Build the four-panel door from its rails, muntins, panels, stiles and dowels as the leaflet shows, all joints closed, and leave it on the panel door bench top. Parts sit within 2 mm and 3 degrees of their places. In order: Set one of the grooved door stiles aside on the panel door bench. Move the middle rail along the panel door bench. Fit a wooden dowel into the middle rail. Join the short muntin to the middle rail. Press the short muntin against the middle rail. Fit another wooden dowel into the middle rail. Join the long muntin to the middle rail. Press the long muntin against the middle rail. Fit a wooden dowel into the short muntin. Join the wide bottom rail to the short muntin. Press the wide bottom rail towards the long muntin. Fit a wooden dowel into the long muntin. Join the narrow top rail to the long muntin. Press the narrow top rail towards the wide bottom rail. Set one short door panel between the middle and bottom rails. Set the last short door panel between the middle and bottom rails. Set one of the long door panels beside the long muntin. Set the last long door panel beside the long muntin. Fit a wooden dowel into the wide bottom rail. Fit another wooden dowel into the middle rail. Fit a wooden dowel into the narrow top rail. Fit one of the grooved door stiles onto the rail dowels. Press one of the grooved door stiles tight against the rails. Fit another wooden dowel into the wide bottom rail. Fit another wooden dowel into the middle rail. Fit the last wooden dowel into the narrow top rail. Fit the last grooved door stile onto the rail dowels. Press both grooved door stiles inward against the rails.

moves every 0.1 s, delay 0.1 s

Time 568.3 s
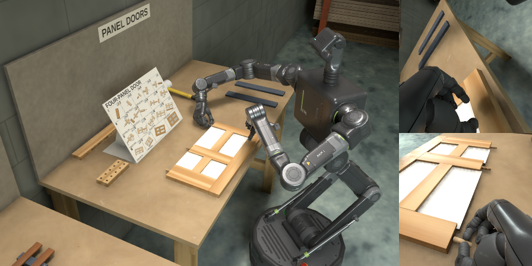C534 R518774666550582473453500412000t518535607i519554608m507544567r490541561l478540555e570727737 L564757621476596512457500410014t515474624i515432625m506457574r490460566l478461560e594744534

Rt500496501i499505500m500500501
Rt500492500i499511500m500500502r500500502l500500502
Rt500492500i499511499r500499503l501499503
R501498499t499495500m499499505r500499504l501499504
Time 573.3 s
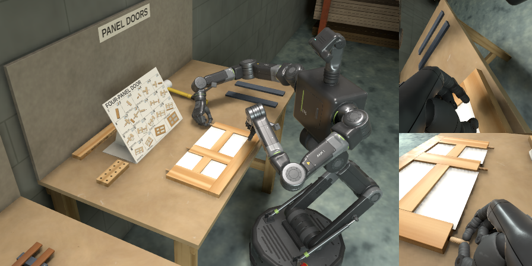C534 R517773666549583473452500412000t518535606i519553608m506544568r490541560l478541555e570727737 L564757621476596512457500410014t515474624i515432625m506457574r490460566l478461560e594744534

R503499498
R504499498
R504498498
hold
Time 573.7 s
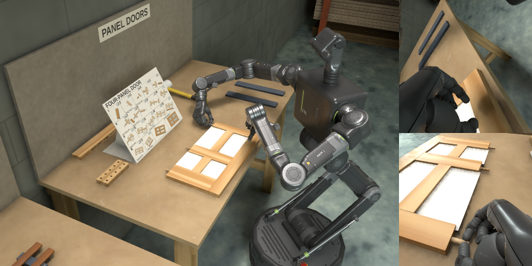C534 R517773666549583473452500412000t518535606i519553608m506544568r490541560l478541555e571727737 L564757621476596512457500410014t515474624i515432625m506457574r490460566l478461560e594744534

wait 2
Rt500502499i500499499
Rt501500500i500499500
Rt500499500i500501500
Rt500498500i500502500
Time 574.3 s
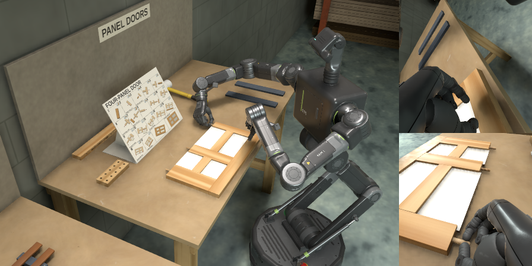C534 R518773665549583473452500412000t517535606i519553608m506544568r490541560l478541555e571727738 L564757621476596512457500410014t515474624i515432625m506457574r490460566l478461560e594744534

Rt500497500i500503500
Rt500497500i499504500
Rt500492500i499511500m500500502r500500502l500500502
Rt499492501i498512500m500499504
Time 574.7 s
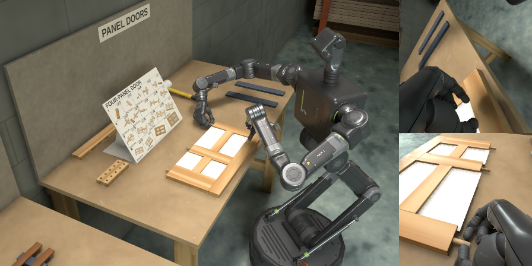C534 R518773665549583473452500412004t517531606i519557608m506544568r490541561l478541555e571727738 L564757621476596512457500410014t515474624i515432625m506457574r490460566l478461560e594744534

Rt500496500
Rm500500504r500500502l500500502
Rr500500502
Rm500500502r500500502
Rr500500502
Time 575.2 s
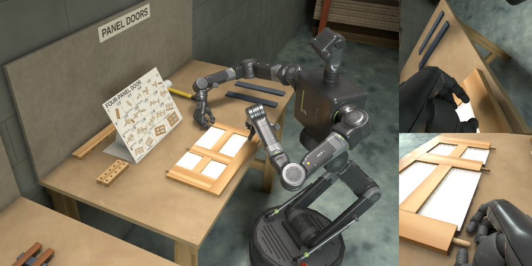C534 R518773665549583473452500412015t517526606i517568608m506544573r490541564l478541558e571727738 L564757621476596512457500410014t515474624i515432625m506457574r490460566l478461560e594744534

Rl501499501
Rr500499501
Rr500499501
R499496500l500499501
R497492502
R496486503
R495482503
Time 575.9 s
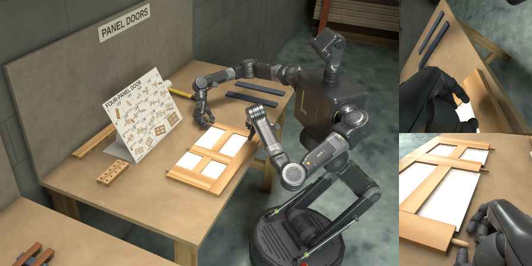C534 R517772666549583473452500412015t517526606i517568608m506543574r490540566l478539559e570726737 L564757621476596512457500410014t515474624i515432625m506457574r490460566l478461560e594744534

R494478503e498492500
R495476503
R496477503
R498482501
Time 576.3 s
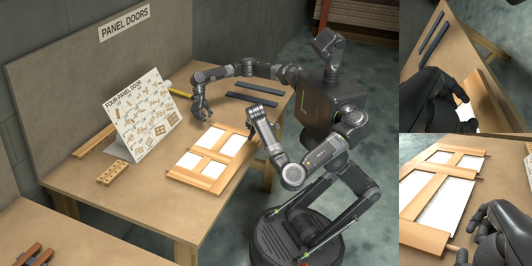C534 R514763667549583473452500412015t517526606i517568608m506543574r490540566l478539560e569723737 L564757621476596512457500410014t515474624i515432625m506457574r490460566l478461560e594744534

R499489500
hold
hold
hold
